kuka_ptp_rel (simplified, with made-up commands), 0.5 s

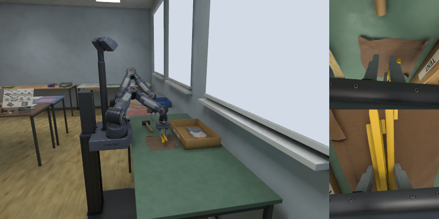R joints -68 89 -78 106 -104 -67 56, 428 -64 60, 0 0 -100, -100 0 0, 38. L joints 30 28 36 121 -23 38 -69, 382 136 140, 0 -39 -92, 100 1 0, 20. Torso joints 595. Base. Camera 144 -1588 688, 19 95 -25, 98 -19 0

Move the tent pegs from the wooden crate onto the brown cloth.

R: PTP_REL {A1 -1.68, A2 2.79, A3 3.51, A4 3.98, A5 5.19, A6 2.84, A7 -2.73}
R: GRIP(31.7)
L: PTP_REL {A1 -0.01, A2 -0.01, A3 0.02, A4 -0.04, A5 0.02, A6 0.06, A7 0.01}
